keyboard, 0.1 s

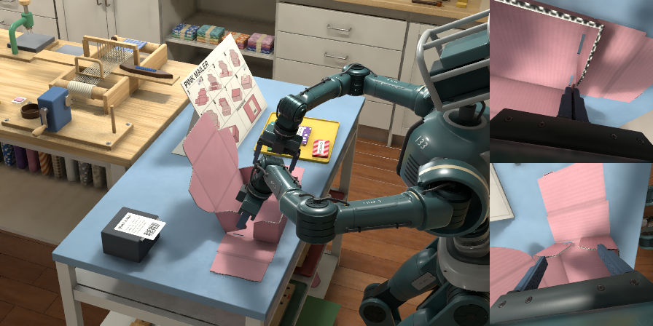R 109 1102 1635, -22 97 5, 93 23 -27, 95. L 19 1149 1424, -33 94 10, -28 1 -96, 2. Base. Camera 1199, 1 56 83, 100 -3 0

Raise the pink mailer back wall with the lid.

L> d2 f2 k1 l2 x2
